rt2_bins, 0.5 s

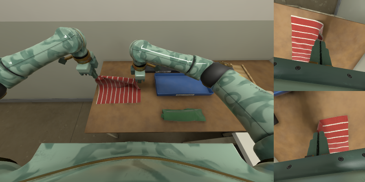R 482 -16 116, 8 -2 -100, -100 0 -8, 2. L 485 236 156, 8 1 -100, 100 0 8, 2. Base. Head 0 58. Camera 140 0 545, 53 0 -85, 0 -100 0

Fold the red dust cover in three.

0 161 128 97 128 137 128 255 163 128 95 127 136 128 251 128 128 128 128 128
